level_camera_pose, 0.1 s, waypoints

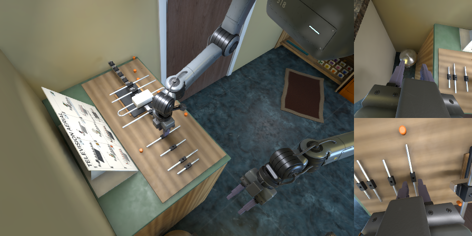R -25 895 503, 0 100 0, -60 0 80, 27. L 224 760 162, -53 77 -36, -57 0 82, 44. Base. Camera 967, 3 84 54, 100 -4 0
R494724376500600500440500580027 L556690291447577464443500582044 B500500500

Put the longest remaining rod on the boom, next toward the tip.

R494726376
